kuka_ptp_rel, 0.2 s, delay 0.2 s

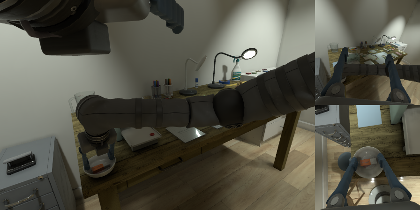R joints 53 11 -58 69 52 -99 -85, 708 -99 806, 46 -15 -87, -31 -95 0, 67. L joints 60 42 -57 143 43 -53 -116, 438 -52 1204, 53 -85 -7, -85 -53 0, 124. Camera 251 123 1172, 59 -73 -35, -79 -61 -5

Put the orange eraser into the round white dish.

R: PTP_REL {A1 0.01, A2 -0.02, A3 0.00, A4 -0.07, A5 -0.01, A6 0.04, A7 -0.04}
R: GRIP(65.9)
L: PTP_REL {A1 0.00, A2 0.00, A3 -0.01, A4 -0.04, A5 0.00, A6 0.05, A7 -0.03}
